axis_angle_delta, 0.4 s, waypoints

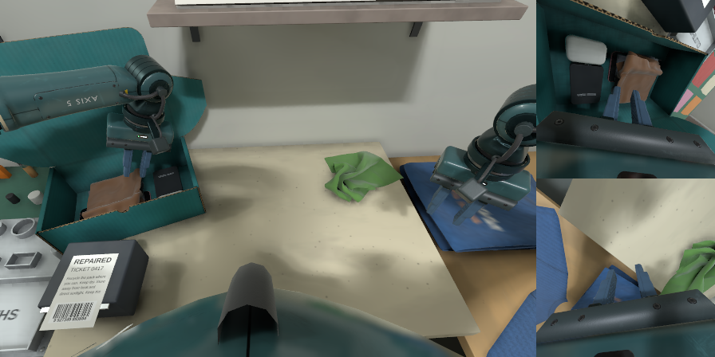R 363 -343 105, 0 0 -100, 59 81 0, 34. L 510 260 96, -14 41 -90, -30 85 43, 19. Base. Head -3 48. Camera 108 -4 499, 67 -4 -74, -5 -100 0

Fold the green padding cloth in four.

right position: 0.4 0.0 -0.1; rotation: -0.01 0.00 1.00 1.0
left position: -1.2 1.5 5.7; rotation: -0.95 -0.33 -0.01 25.4
base: 0.0 0.0 0.0
